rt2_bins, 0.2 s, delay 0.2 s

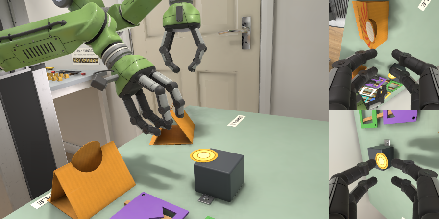R 441 -173 924, 63 -26 -73, -68 27 -68, 25, tips 19 -20 146, 18 21 146, -18 21 146, -18 -21 146. L 441 20 992, 3 -24 -97, 99 11 0, 24, tips 19 20 147, 18 -20 147, -18 -19 147, -18 19 147. Base. Camera 585 -640 1114, -28 90 -32, 96 26 -9

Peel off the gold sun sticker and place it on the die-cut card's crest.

0 126 132 123 120 106 127 205 128 128 128 128 128 128 128 128 128 128 128 128 128 128 128 128 128 128 206 128 128 128 128 128 128 128 128 128 128 128 128 128 128 128
